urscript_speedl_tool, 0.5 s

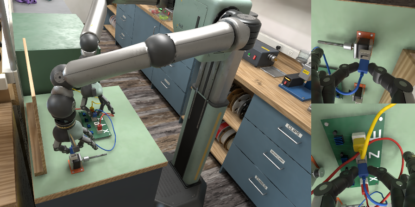R -171 701 885, 17 96 -21, 90 -6 44, 12, tips 0 -16 144, 23 77 146, 0 14 146, -23 77 146. L -198 667 624, 3 98 21, -88 13 -46, 12, tips 0 16 144, 23 -77 146, 0 -14 146, -23 -77 145. Base. Camera 755, 9 56 82, 99 -15 0

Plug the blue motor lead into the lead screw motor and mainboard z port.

speedl(in_tool([0.014, 0.000, -0.002, 0.01, 0.01, -0.01]), a=5) # right
rq_move(255) # right
set_thumb([0.000, 0.024, -0.016]) # right
set_index([0.000, 0.000, 0.000]) # right
set_middle([0.000, -0.033, -0.028]) # right
set_ring([0.000, 0.000, 0.000]) # right
speedl(in_tool([0.016, -0.003, 0.002, -0.08, -0.01, 0.02]), a=5) # left
rq_move(255) # left
set_thumb([0.000, -0.022, -0.012]) # left
set_index([0.000, -0.002, -0.002]) # left
set_middle([0.000, 0.030, -0.022]) # left
set_ring([0.000, 0.000, 0.000]) # left
set_base([0.000, 0.000, 0.000])
